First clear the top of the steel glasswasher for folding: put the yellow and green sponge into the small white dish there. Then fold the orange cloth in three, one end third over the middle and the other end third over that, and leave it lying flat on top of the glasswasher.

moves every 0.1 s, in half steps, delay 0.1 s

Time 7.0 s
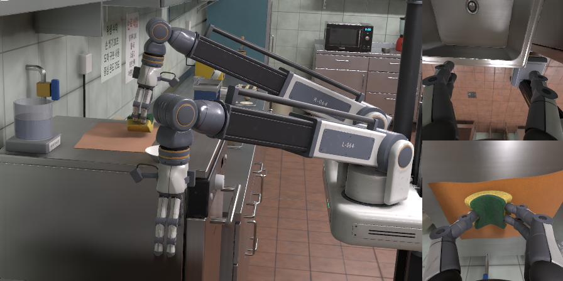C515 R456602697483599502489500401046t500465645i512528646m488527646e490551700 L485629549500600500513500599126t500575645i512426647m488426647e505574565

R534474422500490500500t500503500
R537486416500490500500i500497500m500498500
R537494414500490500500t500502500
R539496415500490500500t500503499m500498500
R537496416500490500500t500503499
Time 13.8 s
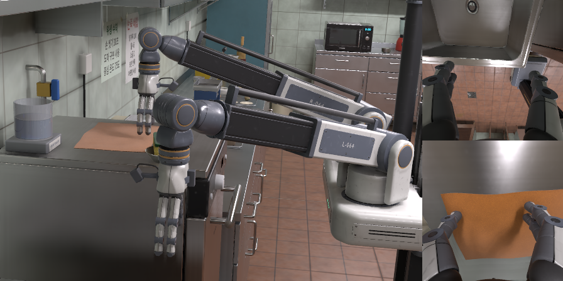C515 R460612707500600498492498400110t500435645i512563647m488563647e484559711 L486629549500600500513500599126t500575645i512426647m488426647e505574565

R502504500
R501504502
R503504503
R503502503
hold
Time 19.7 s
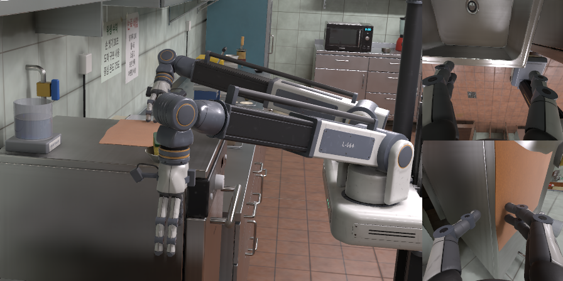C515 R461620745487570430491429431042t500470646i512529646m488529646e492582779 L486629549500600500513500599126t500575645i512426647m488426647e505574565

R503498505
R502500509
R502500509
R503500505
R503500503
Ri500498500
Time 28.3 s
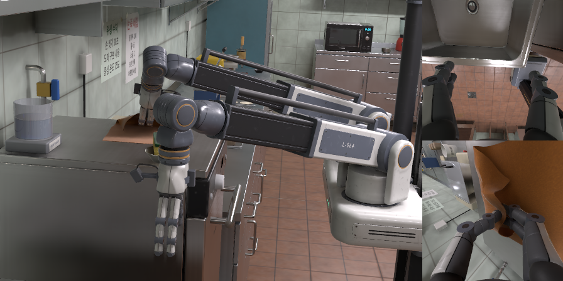C515 R458607715487573567494567426000t500508641i512516645m488519645e489568682 L486629549500600500513500599126t500575645i512426647m488426647e505574565

hold
hold
hold
hold
hold
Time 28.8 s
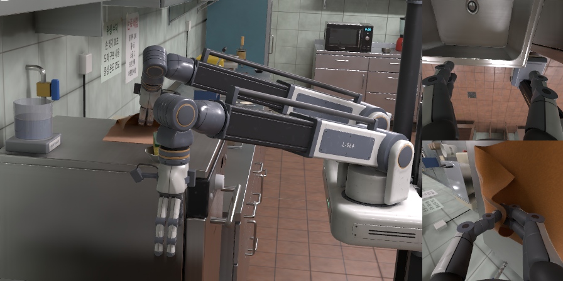C515 R458607715487573567494567426000t500508641i512516645m488519645e489568682 L486629549500600500513500599126t500575645i512426647m488426647e505574565

hold
R503504497
R502510490
R503510488498500500500
R502506492
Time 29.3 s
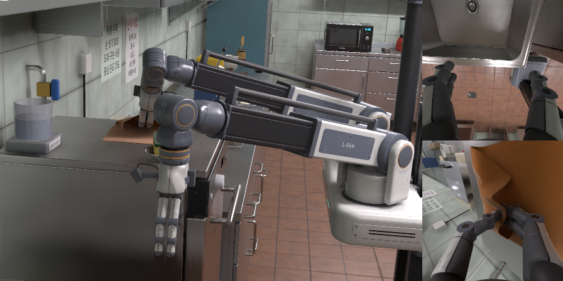C515 R458608713487573567494567426000t500508641i512516645m488519645e489569681 L486629549500600500513500599126t500575645i512426647m488426647e505574565

hold
R502500500
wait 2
Rt500514490
Rt500504496i500491497m500488497
R501496502t500485503i500499500m500497500
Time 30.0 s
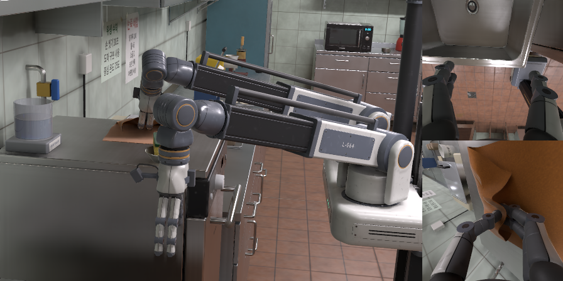C515 R458609712487573567494566426000t500508641i512516645m488519645e489570680 L486629549500600500513500599126t500575645i512426647m488426647e505574565

Rt500475504i500505501m500503501
Rt500473505i500507502m500505502
Rt500480503
Rt500491501m500502501
Ri500501500
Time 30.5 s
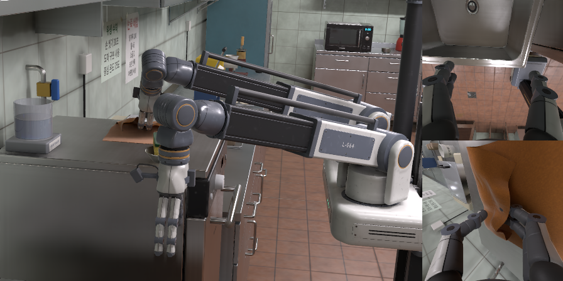C515 R458609712487573567494567426024t500480645i512521647m488521647e489570680 L486629549500600500513500599126t500575645i512426647m488426647e505574565

hold
R504496501
R504494499
R502490490
R499486479
R500478473491498502500
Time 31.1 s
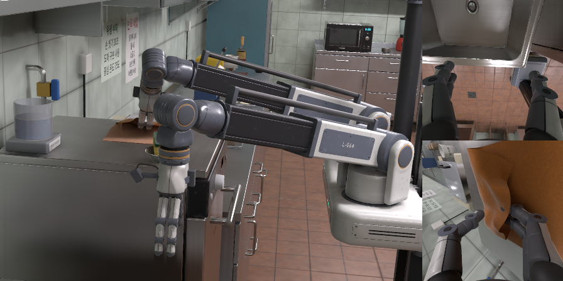C515 R458608711487573567494566426028t500477646i512522647m488522647e489570679 L486629549500600500513500599126t500575645i512426647m488426647e505574565

R502472474479498503500
R503466486466500504500
R502464499455500506500
R501466504455498506500
R503470503462498505500
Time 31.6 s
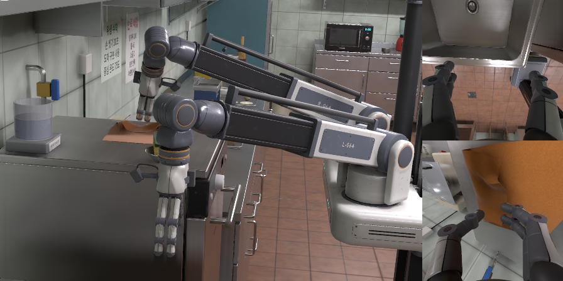C515 R457601706484588545493545411028t500477646i512522647m488522647e490558684 L485629549500600500513500599126t500575645i512426647m488426647e505574565

R503478503470498503500
R503484503479500503500
R501488502489500502500
R501494502496500501500
hold
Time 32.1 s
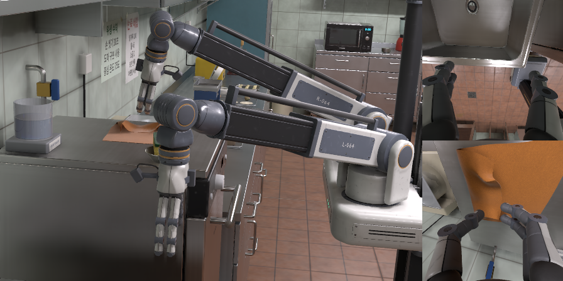C515 R457597705481594527493526404028t500477646i512522647m488522647e492549695 L486629549500600500513500599126t500575645i512426647m488426647e505574565

hold
R483504512492500506500
R462512522483500512500
R443518531475500517500
R438520534473500518500
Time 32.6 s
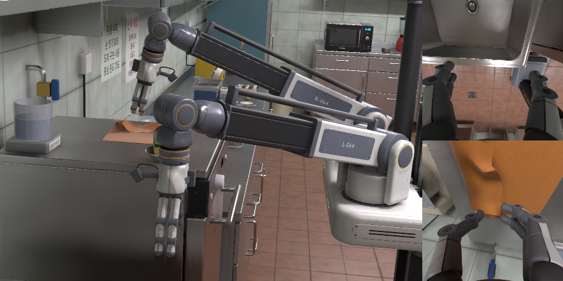C515 R452599708476595519492518402028t500477646i512522647m488522647e490550699 L486629549499600500513500599126t500575645i512426647m488426647e505574565

R444522534475500517500
R458524527480498516500
R482526516487498509500
R503526505495500503500
R514524501
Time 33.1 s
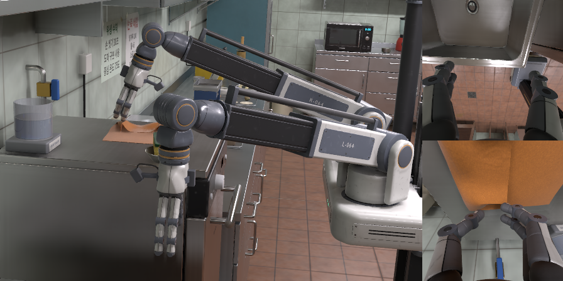C515 R441606714465594503491500400028t500477646i512522647m488522647e486557714 L486629549500600500513500599126t500575645i512426647m488426647e505574565

R515522499
R508518500
R500514502500500498500
R489506503
R480500505
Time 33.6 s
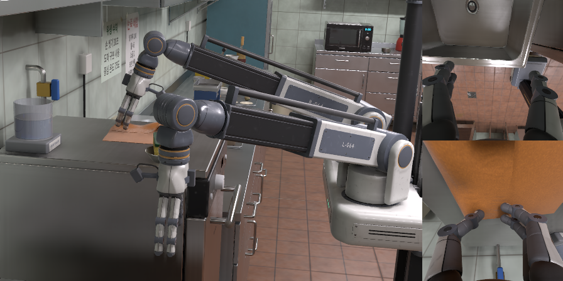C515 R442612713466594503491500400028t500477646i512522647m488522647e487562714 L486629549500600500513500599126t500575645i512426647m488426647e505574565

R478492505
R480486505
R497470505500500502500
R519456505
R547456501499500494500
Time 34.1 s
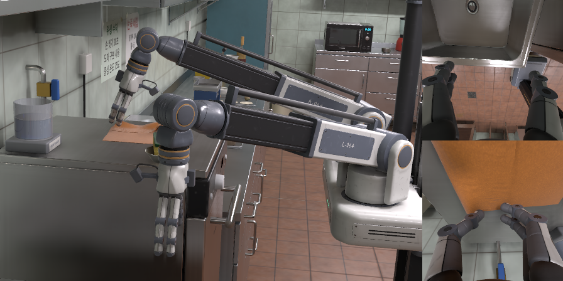C515 R438608715466594503491500400028t500477646i512522647m488522647e482560715 L485629549500600500513500599126t500575645i512426647m488426647e505574565

R568468500498500483500
R582482500498500475500
R588490501496500472500
R582492500496500472500
R572494499498500475500
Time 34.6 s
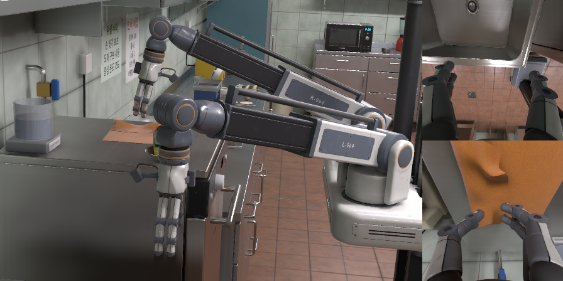C515 R457603714482598501491500400028t500477646i512522647m488522647e490552716 L486629549500600500513500599126t500575645i512426647m488426647e505574565

R554496499498500481500
R537496501499500487500
R520496503
R508498502
hold
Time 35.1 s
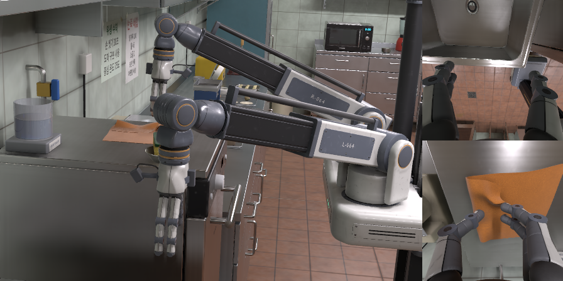C515 R467602714494600500491500400028t500477646i512522647m488522647e494551716 L486629549500600500513500599126t500575645i512426647m488426647e505574565

hold
hold
R515508499499500494500
R526520496498500489500
R526528496500500492500
R517528498499500496500
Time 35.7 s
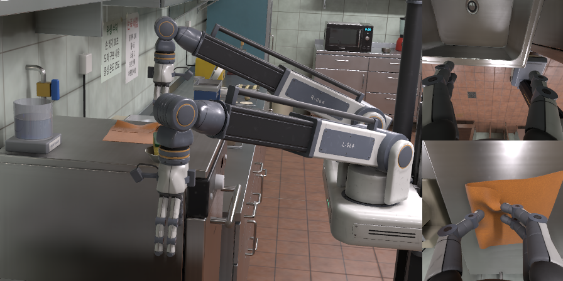C515 R470606713499600500491500400028t500477646i512522647m488522647e494553716 L486629549500600500513500599126t500575645i512426647m488426647e505574565

R511526498
R508524500
R513520499
R517512496
R524504496
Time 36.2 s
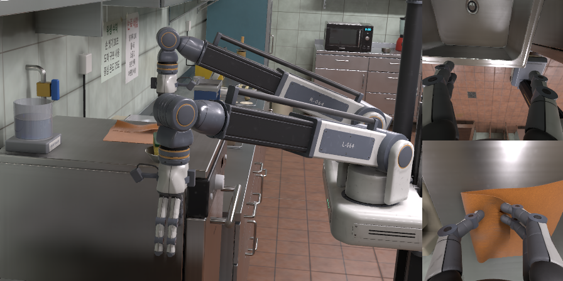C515 R473612712500600500491500400028t500477646i512522647m488522647e496559715 L486629549500600500513500599126t500575645i512426647m488426647e505574565

R530498497
R531486499
R530472503501500502500
R527454509501500504500
R522442512501498506500
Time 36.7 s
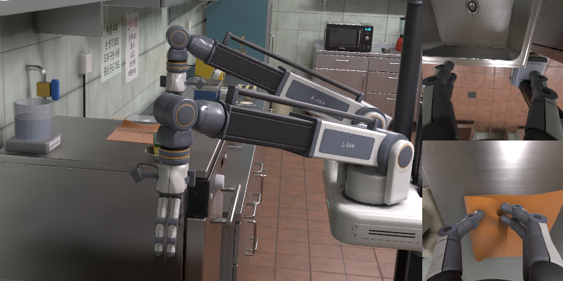C515 R479609712499600500491500400028t500477646i512522647m488522647e503558715 L486629549500600500513500599126t500575645i512426647m488426647e505574565

R516446510501500506500
R510460509501500504500
R507478506
hold
hold
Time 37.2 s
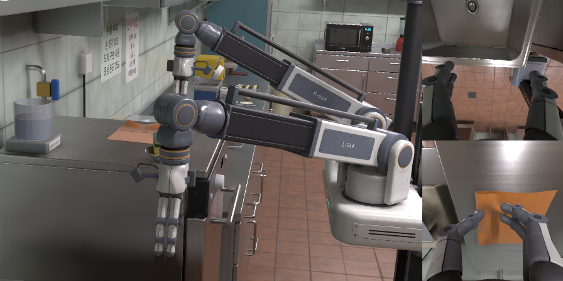C515 R482599714495600501491500400028t500477646i512522647m488522647e508550716 L486629549500600500513500599126t500575645i512426647m488426647e505574565

hold
R511498523 L501476515500504500500t500492500i500509500m500509500
R521496550500502502500 L499452529500510500500t500488500i500512500m500512500
R532496580499506504500 L499426547500516500500t500489500i500511500m500511500
R538494596499506506500 L499410555500520500500t500492500i500511500m500511500
R542494605499506504500 L499404562500524500500t500493500i500511500m500511500
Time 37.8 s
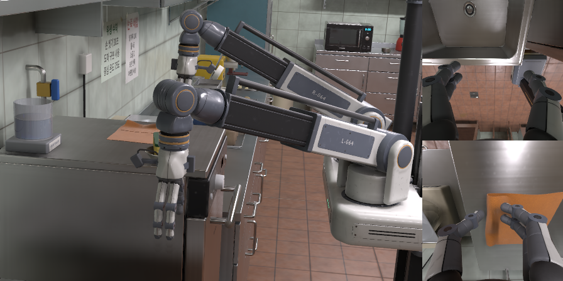C515 R485599722494600501490500401028t500477646i512522647m488522647e512550724 L485621554500600500519500598109t500564646i512438647m488438647e505567569

R542494607501506504500 L496406567500526500500t500494500i500511500m500511500
R542496607501506504500 L493418579500528502500t500494500i500511500m500511500
R540494605501506502500 L492434591497532503500t500493500i500509500m500509500
R541494603501508502500 L489454602497534505500t500492500i500504500m500504500
R538494598503506503500 L488470608497536505500t500492500i500503500m500503500
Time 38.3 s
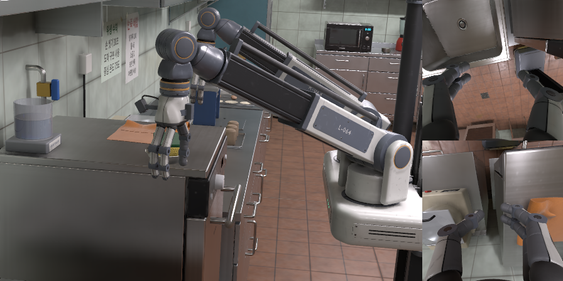C515 R496599750491600500484499401028t500477646i512522647m488522647e523550746 L483599573498600498542502591083t500554646i512454647m488454647e504549586

R534496587503506503500 L486480610499538506500t500501500
R528496571503504503500 L485486612499538504500t500493500i500510499m500510499
R521496550501504502500 L485488612499538504500t500497500i500501500m500501500
R514496534 L485488612497538503500t500496499
R508496518 L484488609499538504500
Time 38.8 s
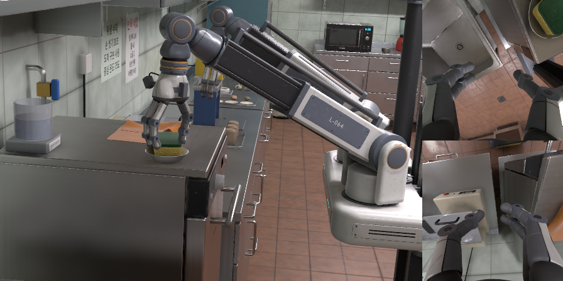C515 R503598770488599502480500402028t500477646i512522647m488522647e531550762 L479594602493600497570507571068t500545646i512461646m488461646e504545611

L484488609499538504500
L486488610500538502500
R502498499 L485490612500538500500
L485494612500538500500
L487498610500538500500
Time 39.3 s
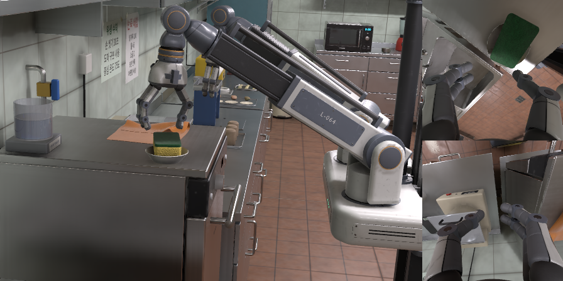C515 R504598773488599503479500402028t500477646i512522647m488522647e532550763 L474592631490600498590509543070t500544645i512457647m488457647e502543635

L489502611500540498500
L487506610499540496500
L487506610499540496500
L489508611500538498500
L491518605499534494500
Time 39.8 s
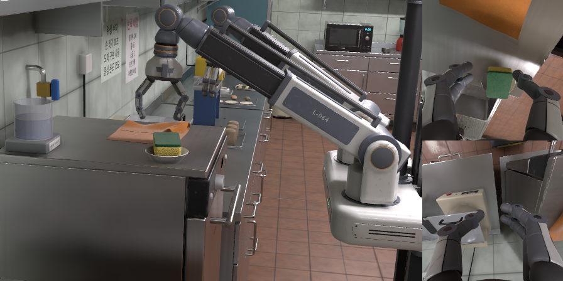C515 R504598773488599503479500402028t500477646i512522647m488522647e532550763 L470593661493600500599507508070t500544645i512457647m488457647e497544659

L490528599498528491500
L493538589500522492500
L496548577501516494500
L499554555500510498500
L501556537500506500500
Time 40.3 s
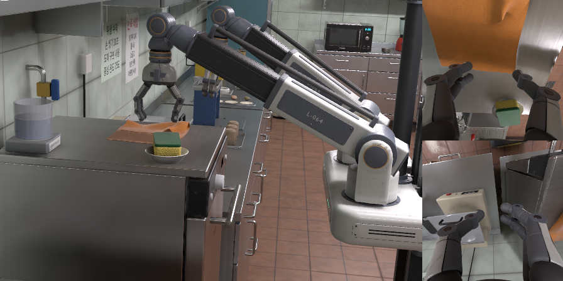C515 R504598773488599503479500402028t500477646i512522647m488522647e532550763 L468602686499600500599501485070t500544645i512457647m488457647e491551679

L502546519
L502534507
L502516499
L502504499
hold
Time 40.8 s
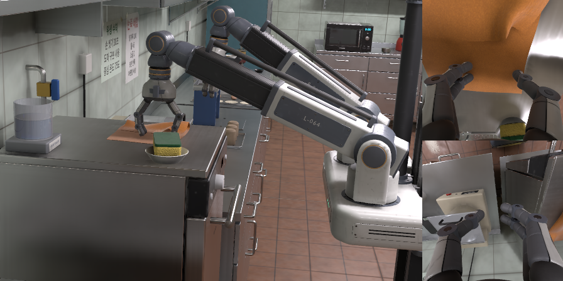C515 R504598773488599503479500402028t500477646i512522647m488522647e532550763 L468613691499600500598501482070t500544645i512457647m488457647e492560684

hold
hold
L502496499
R503498497 L505494497
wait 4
L502500499
L502502499
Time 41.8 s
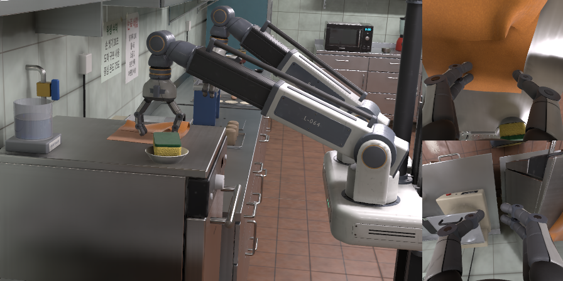C515 R504598772488599503479500402028t500477646i512522647m488522647e532550763 L468612691499600500598501482070t500544645i512457647m488457647e492560684

L502504499
hold
L502502500
L500502500
hold
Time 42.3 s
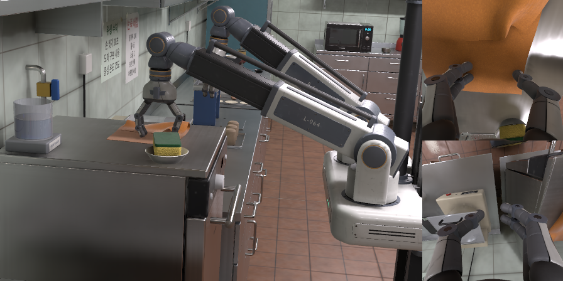C515 R504598772488599503479500402028t500477646i512522647m488522647e532550763 L468614691499600500598501482070t500544645i512457647m488457647e492561684

L502498499
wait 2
L502498499
L502502499
L502504499
L502504499
hold
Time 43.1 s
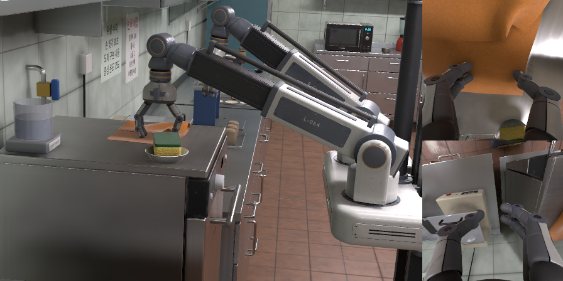C515 R504598772488599503479500402028t500477646i512522647m488522647e532550763 L468614691498600500598502482070t500544645i512457647m488457647e492562684

hold
L500504500
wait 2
L499504498t500499501
L486504482
L469504466
L455506448500498498500
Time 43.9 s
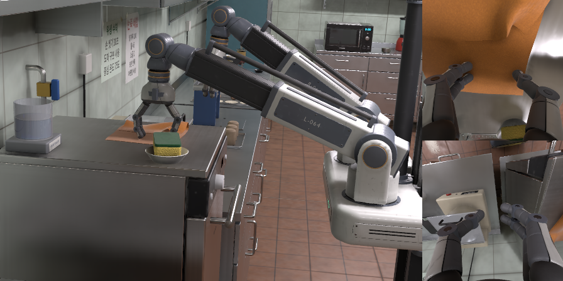C515 R505598772488599503479500402028t500477646i512522647m488522647e532550763 L466614689498600500598502482070t500544646i512457647m488457647e491562683

L448506436500496498500
L448506427500496500500
L453506425498496500500
L459504422498496500500
L462504421500496500500
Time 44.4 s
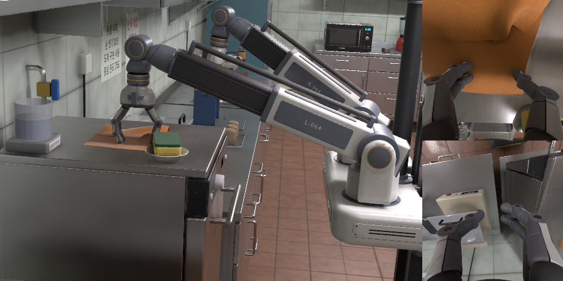C515 R505598772488599503479500402028t500477646i512522647m488522647e532550763 L454614672499600500599501485069t500544646i512457647m488457647e479561670

L467506418500494500500t500500499
L473506415i500499500
L481504419498496500500
L486504424
L490504440500498498500
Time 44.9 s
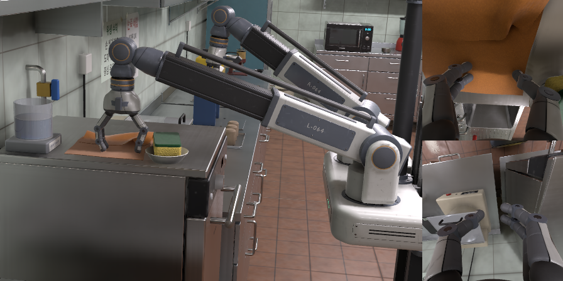C515 R504598772488599503479500402028t500477646i512522647m488522647e532550763 L446614652498600500599502488070t500544645i512457647m488457647e472561653

L494504455500498498500
L498504475
hold
Lt500500501i500501500
hold
L502504499
L512504495
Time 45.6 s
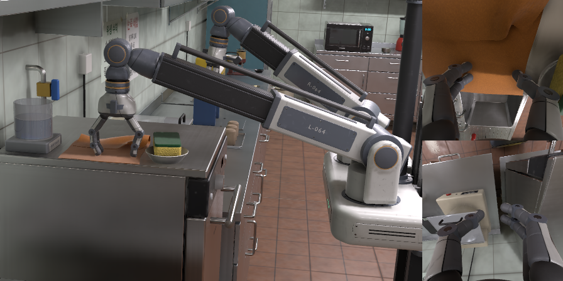C515 R504598772488599503479500402028t500477646i512522647m488522647e532550763 L445614644498600500599502489070t500544646i512457647m488457647e470561645

L519504490
L517504490t500501500m500501500
L510504494
hold
Lt500502500
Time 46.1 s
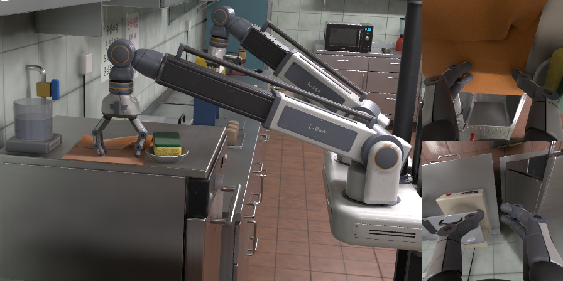C515 R504598772488599503479500402028t500477646i512522647m488522647e532550763 L448614643498600500599502489070t500543646i512457647m488456646e473561643

L502496499500500500500t500498500i500504500m500504500
L502480500t500489500i500512500m500512500
L502462500t500488500i500512500m500512500
L501452494504514507500t500496500i500502500m500502500
L499454485510532517500t500490498i500508499m500508499
L496472476517548525500t500497500i500503500m500503500
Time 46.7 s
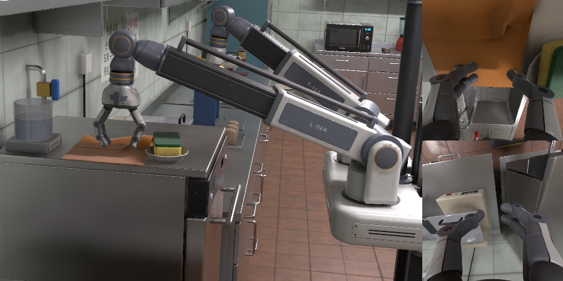C515 R504598772488599503479500402028t500477646i512522647m488522647e532550763 L447607642495600502598505483051t500534646i512466647m488466647e473556643

L495490472521556532500t500497500i500504500m500505500
L493500469522560534500t500491498i500507499m500507499
L493500469521562534500t500500501i500501500m500501500
L491500471521562534500t500502500
L491500471522562534500
